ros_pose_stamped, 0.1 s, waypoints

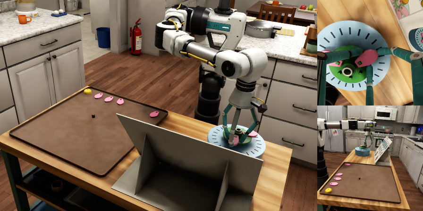R 554 220 116, 0 0 -100, 44 -90 0, 39, tips 0 -26 199, 23 12 199, -23 12 199. Base. Camera 1444 299 728, -80 -33 -50, -41 91 5
pose: {position: {x: 0.5540, y: 0.2204, z: 0.1155}, orientation: {x: -0.974, y: -0.226, z: 0.002, w: 0.001}}
gripper: {position: 0.0390}
thumb: {thumb_x: 0.0000, thumb_y: -0.0260, thumb_z: 0.1991}
index: {index_x: 0.0226, index_y: 0.0123, index_z: 0.1989}
middle: {middle_x: -0.0231, middle_y: 0.0121, middle_z: 0.1989}
base: {forward: 0.0000, left: 0.0000, turn_left: 0.000}

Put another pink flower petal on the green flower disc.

pose: {position: {x: 0.5503, y: 0.2122, z: 0.1446}, orientation: {x: -0.974, y: -0.226, z: 0.002, w: 0.001}}
gripper: {position: 0.0452}
thumb: {thumb_x: 0.0000, thumb_y: -0.0290, thumb_z: 0.1991}
index: {index_x: 0.0255, index_y: 0.0148, index_z: 0.1990}
middle: {middle_x: -0.0252, middle_y: 0.0137, middle_z: 0.1989}
base: {forward: 0.0000, left: 0.0001, turn_left: 0.000}
